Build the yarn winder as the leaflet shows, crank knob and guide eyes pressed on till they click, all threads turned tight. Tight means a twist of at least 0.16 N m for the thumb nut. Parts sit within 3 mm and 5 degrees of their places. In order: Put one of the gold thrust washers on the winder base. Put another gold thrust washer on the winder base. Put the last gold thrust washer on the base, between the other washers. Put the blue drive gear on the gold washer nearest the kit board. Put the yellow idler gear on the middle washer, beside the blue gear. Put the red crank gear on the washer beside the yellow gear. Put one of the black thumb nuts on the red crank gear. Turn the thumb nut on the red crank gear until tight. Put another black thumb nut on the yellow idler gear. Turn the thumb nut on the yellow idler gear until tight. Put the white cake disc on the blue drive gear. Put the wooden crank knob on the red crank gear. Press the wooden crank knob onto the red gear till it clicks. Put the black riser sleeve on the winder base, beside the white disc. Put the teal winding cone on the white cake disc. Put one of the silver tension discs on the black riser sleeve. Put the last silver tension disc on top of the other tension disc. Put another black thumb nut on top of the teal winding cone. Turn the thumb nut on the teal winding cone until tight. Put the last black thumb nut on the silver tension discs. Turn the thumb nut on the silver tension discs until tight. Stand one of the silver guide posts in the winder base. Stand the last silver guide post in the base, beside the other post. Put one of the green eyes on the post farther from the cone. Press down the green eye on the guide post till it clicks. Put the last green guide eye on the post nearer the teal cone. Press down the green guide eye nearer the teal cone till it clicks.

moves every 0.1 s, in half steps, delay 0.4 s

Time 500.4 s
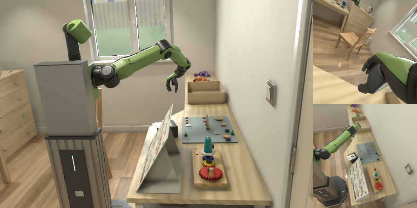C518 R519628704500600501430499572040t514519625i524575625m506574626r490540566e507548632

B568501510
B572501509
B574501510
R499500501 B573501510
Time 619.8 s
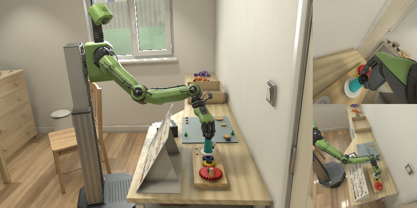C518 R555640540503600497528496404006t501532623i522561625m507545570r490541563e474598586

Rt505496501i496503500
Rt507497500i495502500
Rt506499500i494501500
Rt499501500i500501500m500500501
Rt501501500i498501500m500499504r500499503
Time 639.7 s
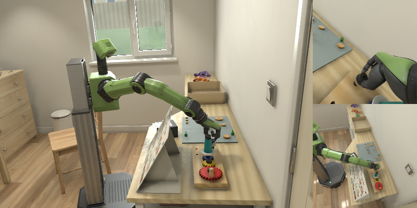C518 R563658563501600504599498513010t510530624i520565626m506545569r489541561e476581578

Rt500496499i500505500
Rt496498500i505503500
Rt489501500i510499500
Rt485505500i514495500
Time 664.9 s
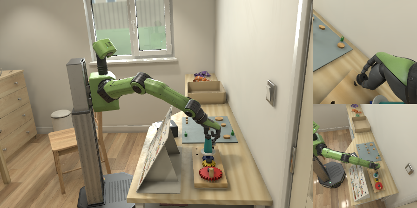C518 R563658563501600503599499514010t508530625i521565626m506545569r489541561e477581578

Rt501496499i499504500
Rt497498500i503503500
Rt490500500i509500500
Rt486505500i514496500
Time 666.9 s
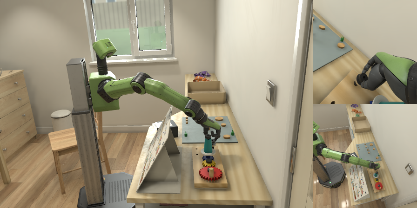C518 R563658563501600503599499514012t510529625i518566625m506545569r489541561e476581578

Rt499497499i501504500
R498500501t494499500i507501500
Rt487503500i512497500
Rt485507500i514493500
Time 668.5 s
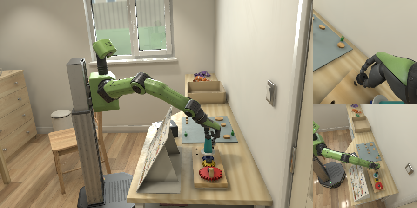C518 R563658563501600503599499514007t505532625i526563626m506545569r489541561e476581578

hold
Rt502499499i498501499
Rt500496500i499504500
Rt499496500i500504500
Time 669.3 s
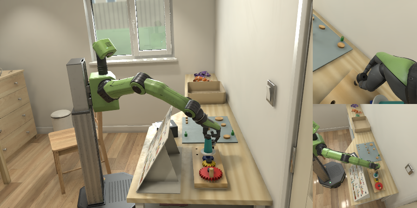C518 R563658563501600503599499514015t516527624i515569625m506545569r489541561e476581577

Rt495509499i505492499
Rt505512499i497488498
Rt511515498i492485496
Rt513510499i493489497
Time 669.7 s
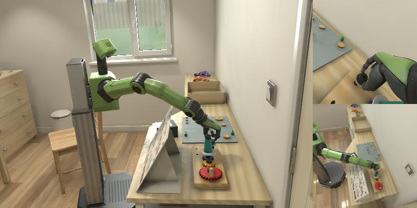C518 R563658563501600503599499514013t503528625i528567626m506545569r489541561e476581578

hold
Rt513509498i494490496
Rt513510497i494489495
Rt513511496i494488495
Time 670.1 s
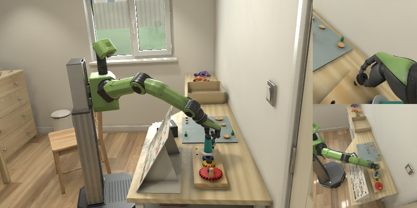C518 R563658563501600503599499514002t501536624i529560625m506545569r489541561e476581578

Rt513513496i494488495
Rt512514495i494487495
Rt512515495i495486495
Ri496485495
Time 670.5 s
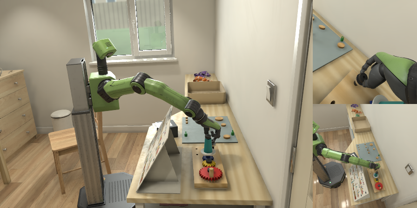C518 R563658563501600503599499514007t505533625i525563625m506545569r489541561e476581578

Rt504499500i496500500
Rt502497500i498503500
Rt501496500i500504500
Rt498497500i503503500
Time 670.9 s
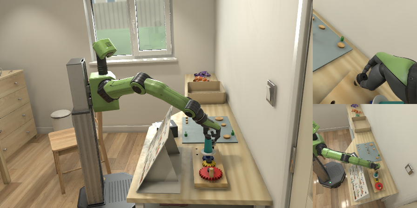C518 R563658563501600503599499514011t513530625i518566625m506545569r489541561e476581578

Rt492499500i508501500
Rt486504500i513497500
Rt485507500i513493500
Rt491508499i508492499
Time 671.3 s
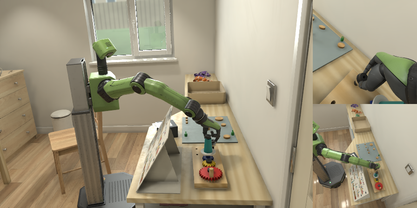C518 R563658563501600503599499514016t515526625i515570625m506545569r489541561e476581578

Rt501511499i500490499
Rt509514498i494486497
Rt512514498i493485496
Rt513509499i494489496
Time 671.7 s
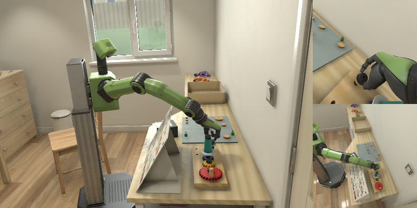C518 R563658563501600503599499514011t500530625i530566626m506545569r489541561e476581578

Ri494489496
Rt513509497i493489495
Rt513510497i493489495
Rt514512496i493488495
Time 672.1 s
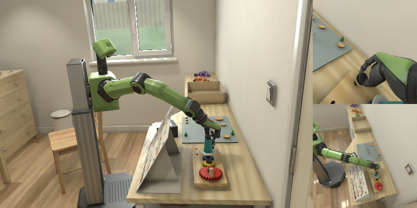C518 R563658563501600503599499514002t502536624i529560626m506545569r489541561e476581578

Rt514513496i494487495
Rt513514495i494486495
Rt512516495
hold
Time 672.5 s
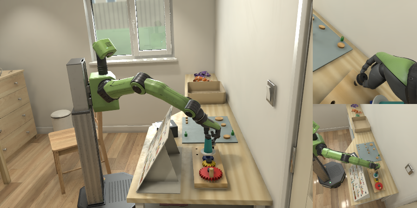C518 R563658563501600503599499514007t505532624i525563626m506545569r489541561e476581578

Rt503499500i498501500
Rt502496500i499504500
Rt500496499
Rt495498499i505502499
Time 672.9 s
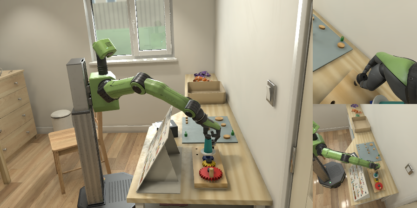C518 R563658563501600503599499514012t513529625i517566626m506545569r489541561e476581578

R500500500t488502500i511498500
Rt485506500i514495500
Rt489508500i511492500
Rt497510499i503491499
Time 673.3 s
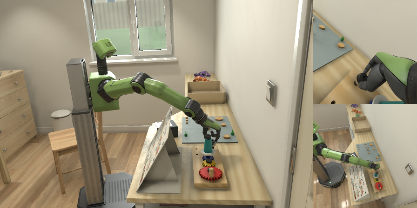C518 R563658563501600503599499514017t515526624i516570626m506545569r489541561e476581578

Rt506513499i496488498
Rt511515498i493486496
Rt513510499i494488496
Ri494489496
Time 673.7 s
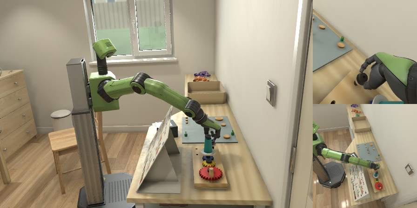C518 R563658563501600503599499514008t499532624i531564625m506545569r489541561e476581578

Rt513510498i494489496
Rt513510497i493489495
Rt514511496i493488495
Rt514512496i493487495
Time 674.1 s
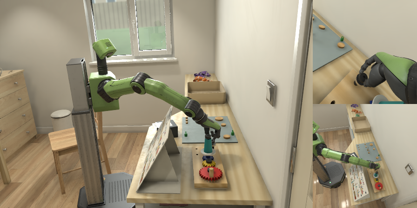C518 R563658563501600503599499514003t502535624i529561625m506545569r489541561e476581578

Rt514514495i494486495
Ri495485495
Rt511517495i497485495
Rt504500500i497500500
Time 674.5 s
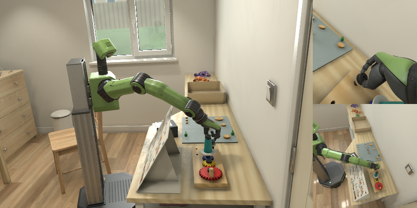C518 R563658563501600503599499514008t506531624i524564626m506545569r489541561e476581578

Rt502497500i499503500
Rt501496499i500504499
Rt497498499i503502499
Rt490501500i509499500
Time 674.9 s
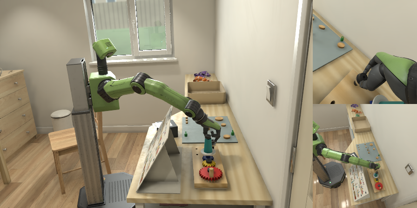C518 R563658563501600503599499514012t514529625i515567626m506545569r489541561e476581578

Rt486505500i514495500
Rt486507500i513493500
Rt494508500i507492500
Rt503511499i499490498
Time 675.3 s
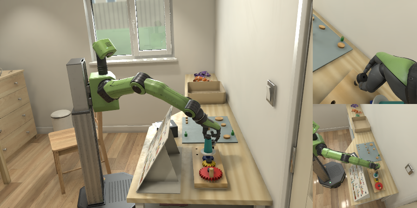C518 R563658563501600503599499514018t513525624i517571625m506545569r489541561e476581578

Rt510515498i493486496
Rt511515498i492485496
Rt513510499i493488497
Ri494489496
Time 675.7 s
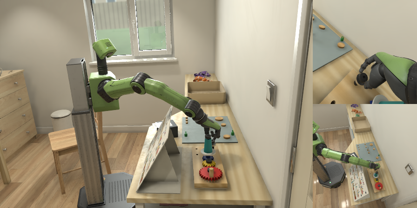C518 R563658563501600503599499514006t499533624i531563625m506545569r489541561e476581578

Rt514511497i494488495
Rt514512497i493488495
Rt514513496i493487495
Rt514514495i493486495
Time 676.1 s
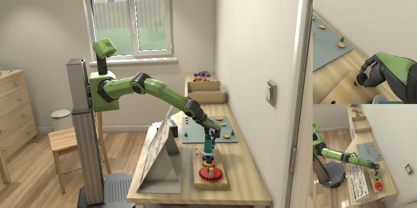C518 R563658563501600503599499514005t502534625i528562626m506545569r489541561e476581578

Ri495485495
Rt510516494i496484495
Ri499484495
Rt501498499i498502499
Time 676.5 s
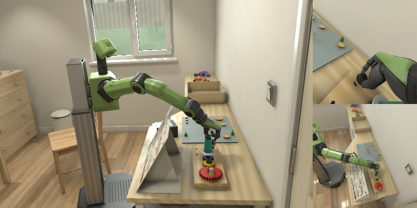C518 R563658563501600503599499514010t510530625i521566626m506545569r489541561e476581578

Rt499495500i500505500
Rt497496500i501504500
Rt492498500i507501500
Rt487503500i512497500
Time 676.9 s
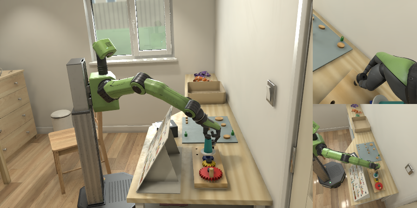C518 R563658562501600503599499514012t517529624i515566626m506545569r489541561e476581577

Rt485507500i514494500
Rt490508500i510493500
Rt499510500i502491499
Rt508513499i495487497
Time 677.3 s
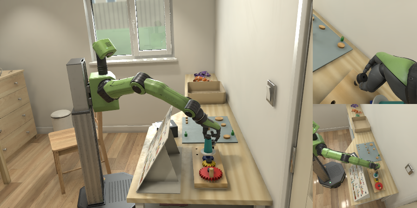C518 R563658563501600503599499514017t508526624i522570626m506545569r489541561e476581578

Rt512515497i492485495
Rt513509499i494489497
Rt513509498
Rt513509498i494489496
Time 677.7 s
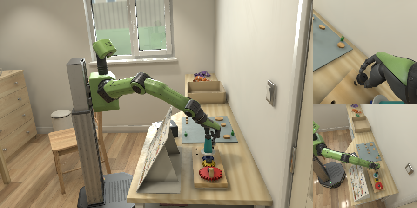C518 R563658563501600503599499514003t500535625i530561625m506545569r489541561e476581578

Rt513510497i493489495
Rt513511496i493488494
Rt513513496i494487495
Rt512514495i494486495
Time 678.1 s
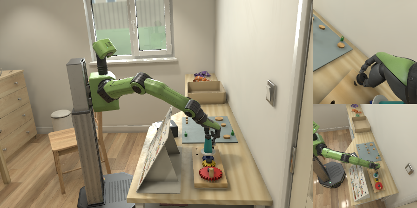C518 R563658563501600503599499514004t504534625i528562626m506545569r489541561e476581578

Rt511515495
Ri497485495
Rt503499500i498501500
Rt501496499i499504500
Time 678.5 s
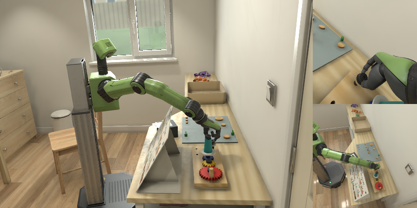C518 R563658563501600503599499514009t509531625i521565626m506545569r489541561e476581578

Rt500496499i501505500
Rt495497500i504502500
Rt489501500i510499500
Rt485505500i514495500
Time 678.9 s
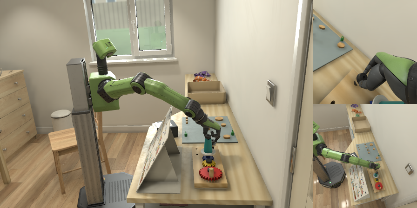C518 R563658563501600503599499514013t515528625i515567625m506545569r489541561e476581577

Rt487508500i513493500
Rt495509500i505492499
Rt505512499i497488498
Rt511515498i492485496
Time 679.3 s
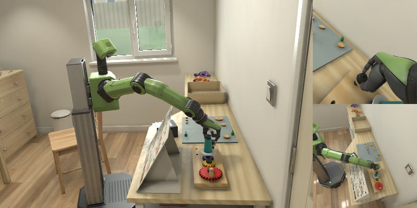C518 R563658563501600503599499514016t508526624i522570626m506545569r489541561e476581578

Rt513510499i493488497
Rt513509499i494489496
Rt513509498i494489496
Rt513510497i494489495
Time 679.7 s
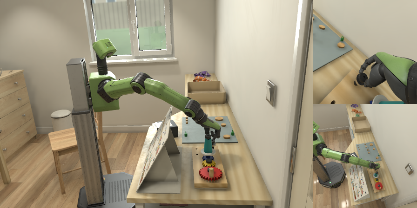C518 R563658563501600503599499514002t501536624i530560625m506545569r489541561e476581578

Rt513511496i493488495
Rt513513496
Rt513514495i494487495
Rt512515495
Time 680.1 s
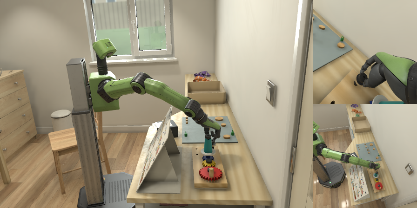C518 R563658563501600503599499514005t504533625i527562626m506545569r489541561e476581578

Rt511516495i496485495
Rt504500500i496500500
Rt502498500i498502500
Rt501496500i500504500
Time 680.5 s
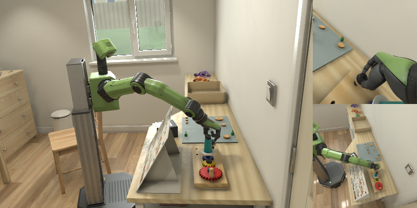C518 R563658563501600503599499514011t510530625i519566626m506545569r489541561e476581578

Rt498497499i503503499
R500502500t492499499i508500499
Rt486504500i513496500
Rt486507500i514493500
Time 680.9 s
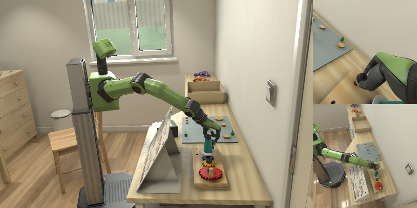C518 R563658563501600503599499514015t515527625i515569626m506545569r489541561e476581577

Rt491508500i508492500
Rt501511500i500490499
Rt509514499i494487497
Rt512515498i492485496
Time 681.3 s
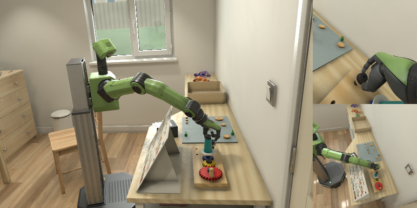C518 R563659563501600503599499514015t504527624i526568625m506545569r489541561e476581578

Rt513510498i493489496
Rt513509498
Rt514510497i494489495
Rt514511497i494488495
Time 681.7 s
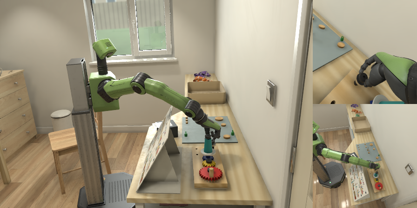C518 R563659563501600503599499513003t501536625i530561625m506545569r489541561e477581578

Rt514512496i494488495
Rt513513496i493487495
Rt513515495
Rt512516495i496485495
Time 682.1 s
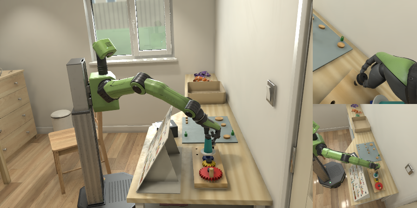C518 R563659563501600503599499514006t504533624i526563626m506545569r489541561e477581578

Ri498484495
R499498503t504499500i498501500
Rt502496499i499504500
Rt499496499i501503500
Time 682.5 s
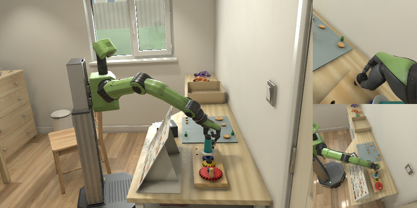C518 R563659562501600503599499514012t512529625i517567625m506545569r489541561e476581577

Rt494498500i505501500
Rt488502500i511498500
Rt485506500i514494500
Rt489508500i511492500
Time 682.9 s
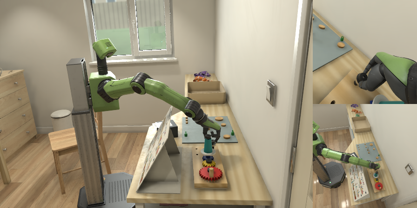C518 R563659563501600503599499514016t515527624i515570626m506545569r489541561e476581578

Rt497510500i504491499
Rt506513499i496488497
Rt511515498i492486496
Rt513510499i493489497
